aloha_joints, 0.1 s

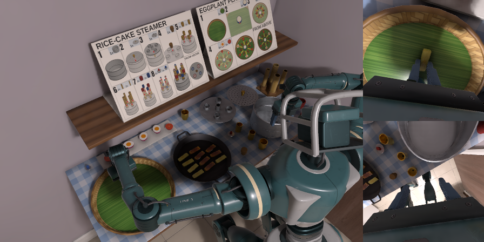R joints 117 47 -95 125 114 -92 -100, 335 -154 187, 0 0 -100, -4 -100 0, 76. L joints 91 86 -100 83 -89 82 12, 385 575 26, 0 0 -100, 27 -96 0, 18. Torso joints 263. Base. Camera -276 567 1090, 63 -24 -74, -36 -93 0
[1.596, 1.504, -1.738, 1.446, -1.552, 1.431, 0.211, 0.16, 2.044, 0.818, -1.663, 2.179, 1.983, -1.602, -1.748, 0.69, 0.263, 0.000, 0.000, 0.000]

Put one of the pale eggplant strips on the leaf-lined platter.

[1.584, 1.501, -1.744, 1.441, -1.549, 1.413, 0.209, 0.14, 2.043, 0.817, -1.663, 2.178, 1.982, -1.602, -1.749, 0.69, 0.263, 0.000, 0.000, 0.000]
